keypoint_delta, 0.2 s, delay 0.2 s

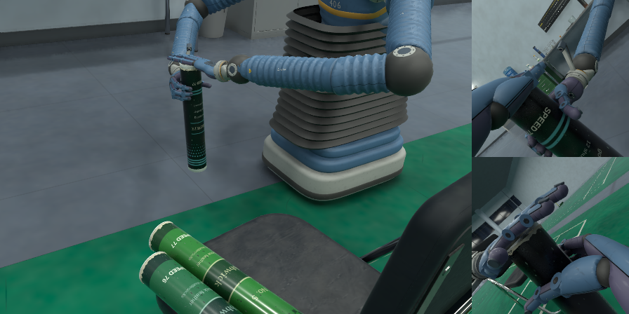R -84 583 1447, 72 -1 -69, -69 1 -72, 66, tips 14 4 145, 22 85 143, 5 84 144, -11 87 138. L -98 590 1453, -43 84 33, 64 54 -55, 32, tips 62 -120 83, 27 -161 111, 4 -172 118, -18 -165 110. Camera 1080, 3 50 86, 100 -7 0

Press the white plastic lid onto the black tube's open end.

R500499500489501489510498511t501531501i500475496m501490498r501494499 L499505500505503500499498504t500500500i500500500m500500500r500503503
